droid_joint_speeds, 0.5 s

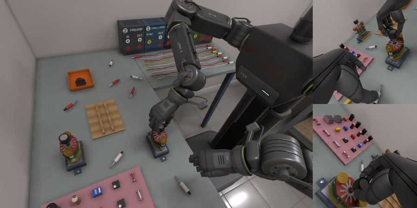R joints 108 19 -114 102 62 -61 85, 548 4 146, 2 -1 -100, 98 17 2, 23, tips 13 20 104, 17 55 106, 3 56 106, -11 48 102, -23 50 92. L joints 65 61 -59 117 78 -64 32, 498 172 172, -10 -23 -97, -90 43 0, 31, tips 13 -10 104, 13 -69 105, 5 -36 62, -9 -33 56, -18 -33 50. Torso joints 696. Base. Camera 738 275 619, -34 -59 -73, -91 41 9

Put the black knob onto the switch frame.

[0.00, 0.01, 0.00, 0.00, -0.01, 0.00, 0.00, 0.90, 0.000, 0.000, 0.000, 0.000, 0.000, 0.000, 0.000, 0.000, 0.000, 0.000, 0.000, 0.000, 0.000, 0.000, 0.000, 0.00, 0.00, 0.00, 0.00, 0.00, 0.00, 0.00, 0.63, 0.000, 0.000, 0.000, 0.000, 0.000, 0.000, 0.000, 0.000, 0.000, 0.000, 0.000, 0.000, 0.000, 0.000, 0.000, 0.000, 0.000, 0.000, 0.000]
